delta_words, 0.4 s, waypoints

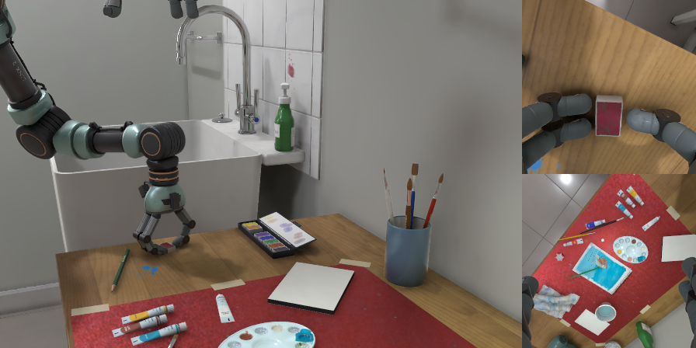R -125 -19 676, 0 100 0, 38 0 92, 126, tips 0 -75 146, 12 74 147, -12 74 147. L -197 463 1095, 0 100 -1, 73 0 68, 28, tips 0 23 129, 12 -22 130, -12 -22 130. Camera 462, 0 26 97, 100 0 0

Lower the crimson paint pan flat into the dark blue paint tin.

R right 0 tipaway 0 L left 1 up 7 tipaway 1 ccw 1 close 6t500498499i500503499m500504499
